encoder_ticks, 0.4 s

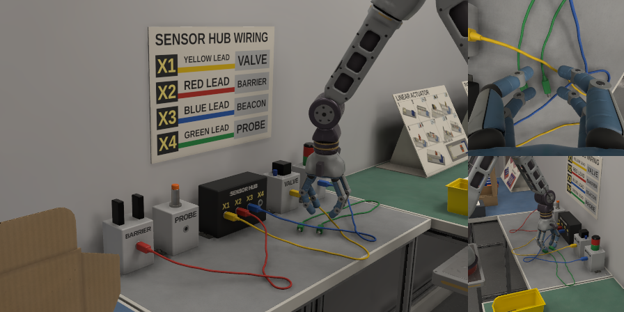R joints -13 27 124 -14 29 -171, 718 74 56, 4 -11 -99, -96 -28 0, 35, tips 18 -25 147, 18 25 146, -18 25 147, -18 -25 147. Torso joints 424. Camera -12 1177 513, 67 -70 -24, -72 -69 1
1898,2352,3460,1893,2380,98,35,18,-25,147,18,25,146,-18,25,147,-18,-25,147,424

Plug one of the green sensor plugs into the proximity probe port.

1882,2354,3460,1892,2378,93,23,18,-22,146,18,21,145,-18,20,146,-18,-20,146,424
